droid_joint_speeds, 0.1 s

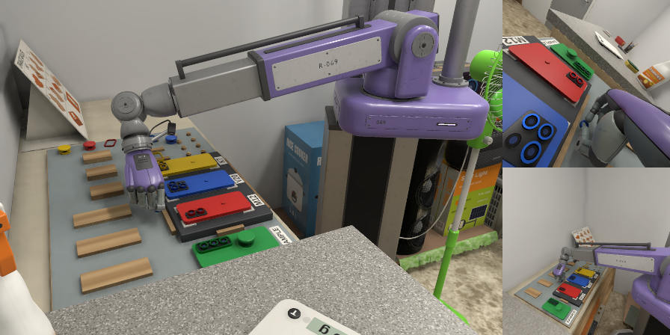R joints 71 79 169 36 -87 -105, 344 -537 27, 0 0 -100, 87 49 0, 0, tips 18 35 104, 19 59 104, 6 33 79, -8 30 72, -17 30 63. Torso joints 696. Base. Camera 1094 -257 526, -89 -8 -45, -9 100 0

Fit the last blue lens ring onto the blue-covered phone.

[0.12, 0.10, -0.092, 0.05, 0.09, 0.37, 1.00, 0.000, 0.000, 0.000, 0.000, 0.000, 0.000, 0.000, -0.003, -0.013, 0.001, -0.003, -0.012, 0.002, 0.001, -0.010, 0.000, 0.000, 0.000, 0.00]
